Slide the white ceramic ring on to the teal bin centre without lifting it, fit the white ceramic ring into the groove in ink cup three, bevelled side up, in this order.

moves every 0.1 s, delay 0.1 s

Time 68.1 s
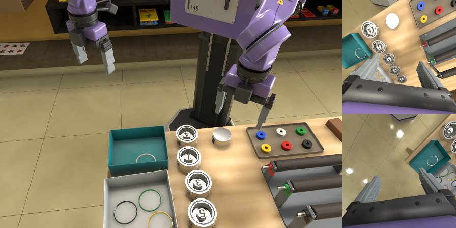C546 R449604400500600500586500449094e444535483 L546610355500600500586500449094e582514418

hold
L497501500
L492503501499499500487
L481508502498498501500
L469514503496496502487
L456519504495495502500
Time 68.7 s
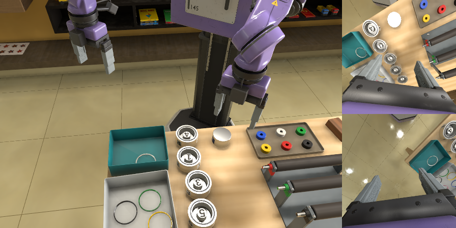C546 R450604400500600500586500449094e444535483 L542612355500600499587500450069e581515418

L446522505494494503487
L441524505494493503500
L439526506493493503488
L439526506493493503500e462524502
L438526506493493503487e468526497
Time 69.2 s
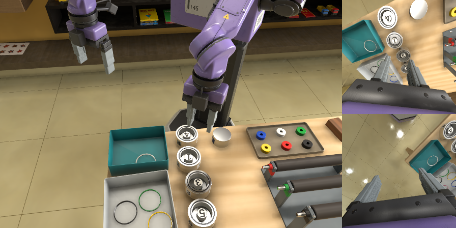C546 R449604400500600500586500449094e444535483 L520621357497599490591499459043e566521418

L438526506493493504500e474528492
L438526505493493504484e476531490
L440529505492492504500e475535490
L443532505492492504500e474540491
L451537504493493504500e478542490
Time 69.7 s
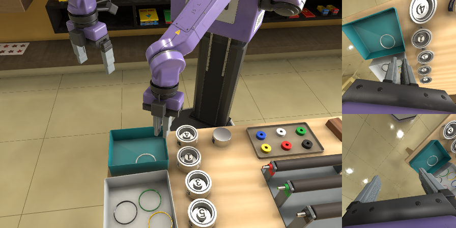C546 R449604400500600500586500449094e444535483 L495633359495598480595499469014e554533416

L463541503e483543488
L477538502e490536487
L488530501e495527488
L496518500
L499509500
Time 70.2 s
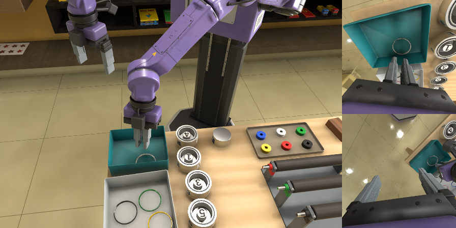C546 R449604400500600500586500449094e444535483 L482648360493597476596500473014e547549411

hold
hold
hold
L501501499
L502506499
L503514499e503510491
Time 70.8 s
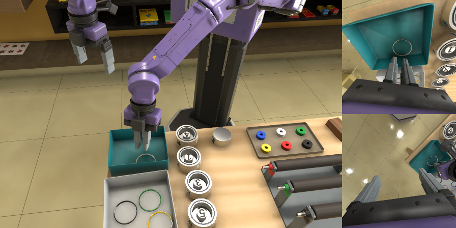C546 R449604400500600500586500449094e444535483 L482649360493597475596500473014e547551410

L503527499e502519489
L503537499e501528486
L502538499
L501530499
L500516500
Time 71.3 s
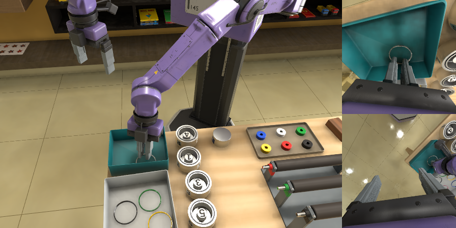C546 R449604400500600500586500449094e444535483 L484661359493597475596500473014e548559406

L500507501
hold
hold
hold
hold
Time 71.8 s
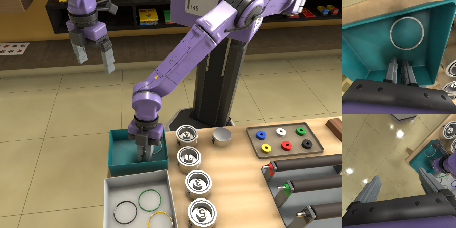C546 R449604400500600500586500449094e444535483 L484664360493597475596500473014e547562406

L501499504
L503499509
L507500518e501485503
L510500525e503481503
L510500525e504482502
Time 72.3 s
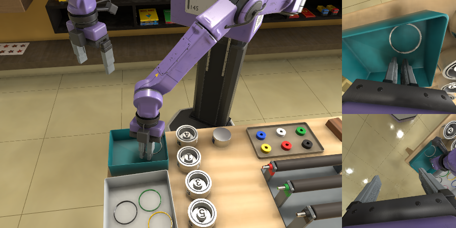C546 R449604400500600500586500449094e444535483 L485664363493597475596500473014e547560407

L508500520e504487501
hold
L502500505
hold
hold
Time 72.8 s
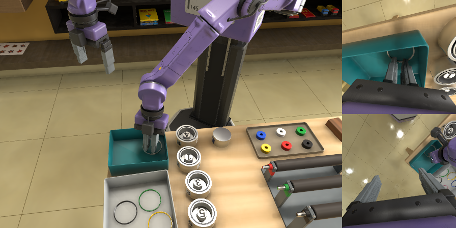C546 R449604400500600500586500449094e444535483 L487664369493597475596500473014e548554408

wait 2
L498500501502498501500
L497500502504495503500
L495500504508492506500
L494500505510489508500
L493500505512487510500
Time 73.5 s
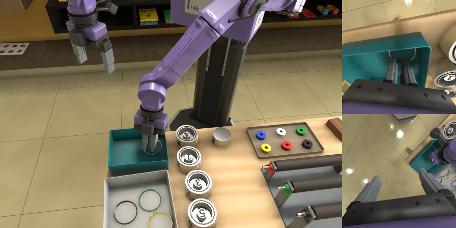C546 R449604400500600500586500449094e444535483 L486664370491597478597504478014e549555406

L492499506512487510500
L493499506512487511500
L493499506512487510500
L494500505511489509500
L495499504509491507500
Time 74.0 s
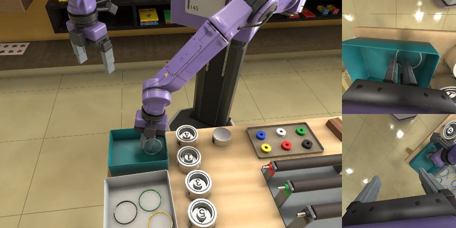C546 R449604400500600500586500449094e444535483 L483664372480598492598520498014e554557401

hold
hold
hold
L500505501
L500509501
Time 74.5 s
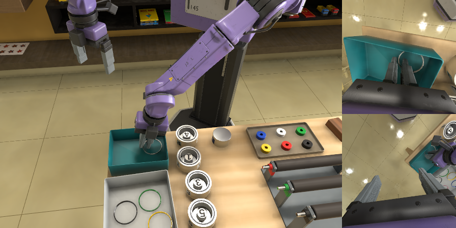C546 R449604400500600500586500449094e444535483 L482664373474597498596526507014e557558398

L500510500
L499507499
L496503497
L493501495
L487500492
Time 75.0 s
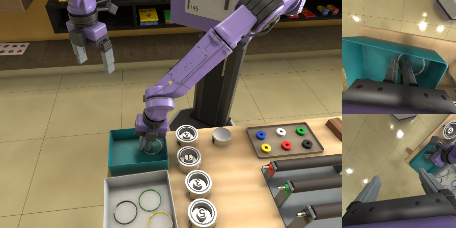C546 R449604400500600500586500449094e444535483 L482667373474597498596526507014e556560398

L483499488
L479500486
L479500485
L480500486
L483500489
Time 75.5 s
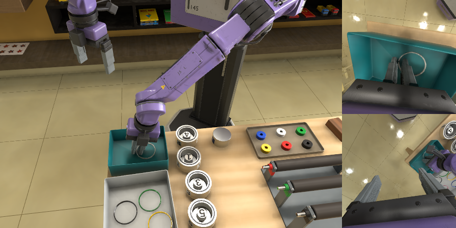C546 R449604400500600500586500449094e444535483 L475667369475597498596526507014e553568400

L488500492
L493499495
L501496498
L507492498499500500500
L510492498496502497500
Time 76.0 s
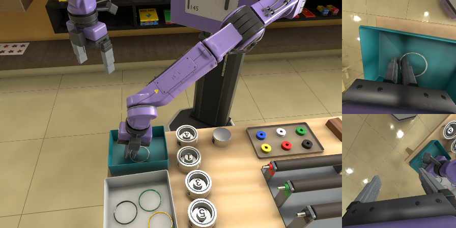C546 R449604400500600500586500449094e444535483 L470667365474597498596526507014e550575402

L510494498493505494540
L509497498490508491540
L508499498488510489540
L508499497487511488524
L508499498487511488500e491495511
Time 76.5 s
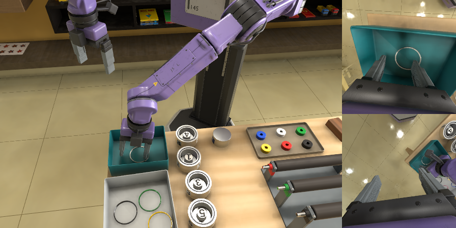C546 R449604400500600500586500449094e444535483 L474664364482598490598518498065e549569403

L508498497488510489500e491495511
L508498497489509490500e492496509
L505499498492506493500
hold
hold
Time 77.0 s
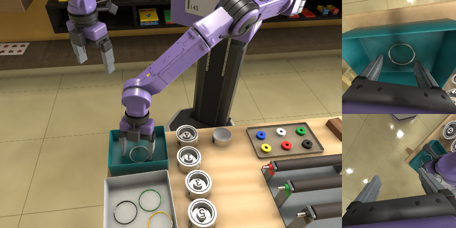C546 R449604400500600500586500449094e444535483 L477664363494597476598501482077e545567407

hold
L501503501
L502506501
L502508501e503506496
L501506500e503507495
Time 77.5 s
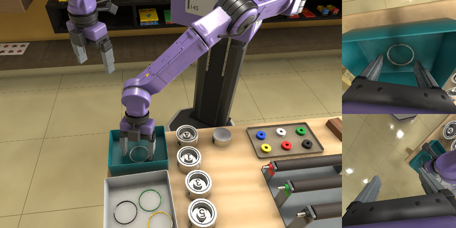C546 R449604400500600500586500449094e444535483 L478665363495597474598500482077e545567408

L500504500
hold
hold
L500500500500500500495
hold
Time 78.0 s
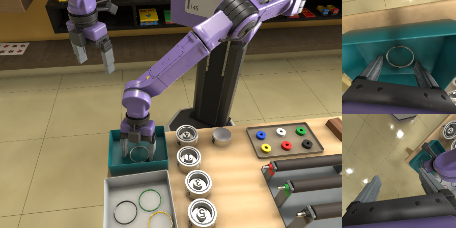C546 R449604400500600500586500449094e444535483 L478666364495597474598500482077e546569407

hold
hold
L501500500500500500480
hold
hold
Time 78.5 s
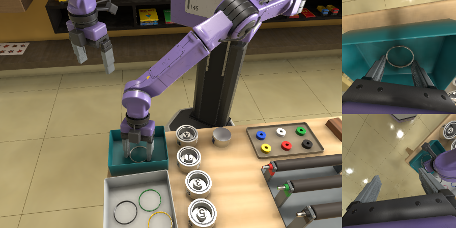C546 R449604400500600500586500449094e444535483 L478666364495597475598500482064e546569407

L500500500
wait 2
L500493500
L500484500
L500467500
L502455499
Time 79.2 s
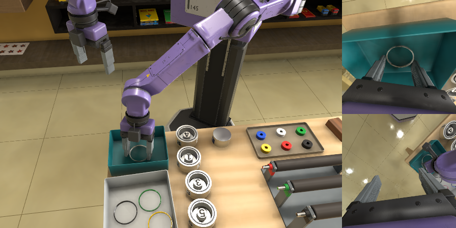C546 R449604400500600500586500449094e444535483 L478664363495597474598500482064e546568406

L513450492
L527454483
L543469473e534464482
L554485466e539474477
L560497462
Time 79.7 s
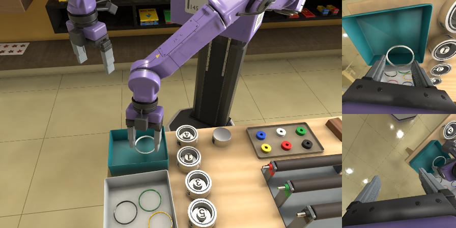C546 R449604400500600500586500449094e444535483 L487646358495596474598500482064e553552404

L562500460
L562501460
L561502461
L556509465e537501482
L549516469
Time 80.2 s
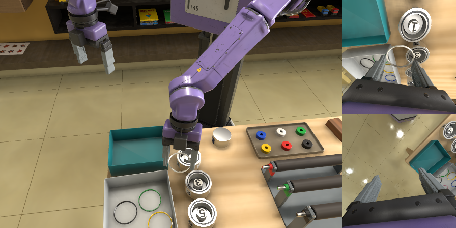C546 R449604400500600500586500449094e444535483 L512647341495597474598500482064e570545395

L533521479
L518520488
L506514496
hold
hold
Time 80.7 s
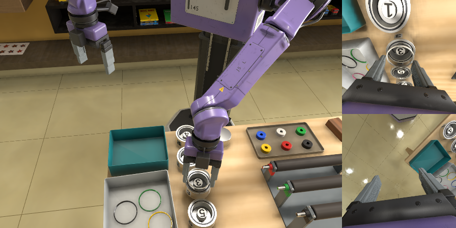C546 R449604400500600500586500449094e444535483 L523654334495597475598500482064e577549390

hold
hold
L501503500
L501505501
L501508501
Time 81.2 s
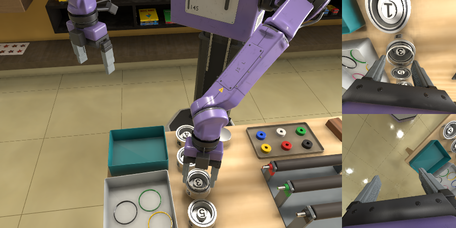C546 R449604400500600500586500449094e444535483 L523655334495597475598500482064e577549390

L500509500
L500508500
L500506499
L500505500
L500505500
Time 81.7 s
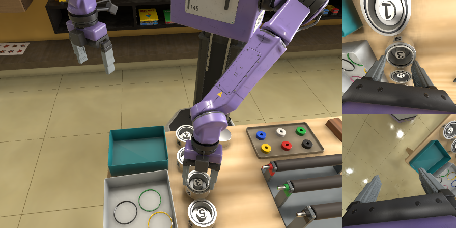C546 R449604400500600500586500449094e444535483 L523658334495597475598500482064e576551390

hold
L500500500
hold
hold
L500500500500500500510
L500500500500500500509
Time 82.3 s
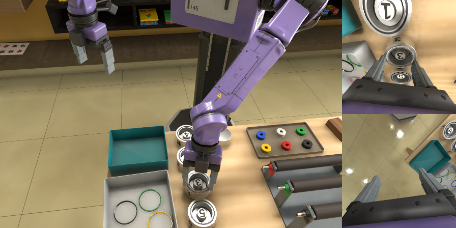C546 R449604400500600500586500449094e444535483 L523659334495597475598500482064e576552390

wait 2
L500499500
L501493501
L501485501500500500511
L500470500
L500457500500500500521e513477505
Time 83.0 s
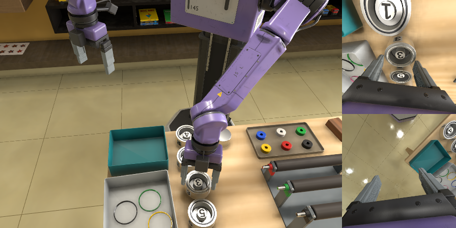C546 R449604400500600500586500449094e444535483 L523657335495597475598500482073e576551390

L500448500e516473507
L500447500e517473508
L500456500
L500468500
L500483500
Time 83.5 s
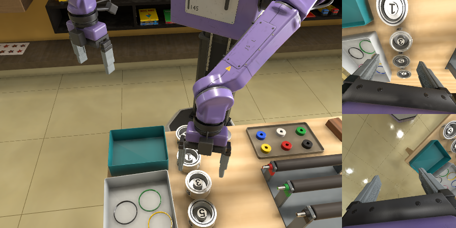C546 R449604400500600500586500449094e444535483 L523638334495596474598500482094e582540393

hold
hold
hold
hold
hold
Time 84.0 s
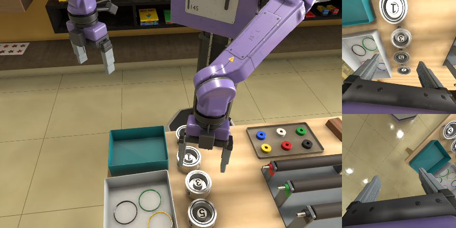C546 R449604400500600500586500449094e444535483 L523634334495597475598500482094e583538394

hold
hold
hold
hold
hold
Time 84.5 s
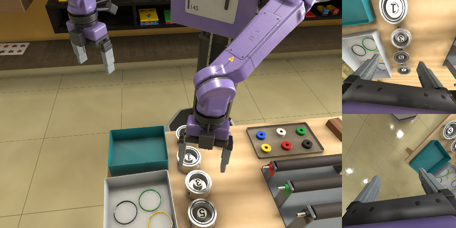C546 R449604400500600500586500449094e444535483 L523634334495597475598500482094e583538394

done
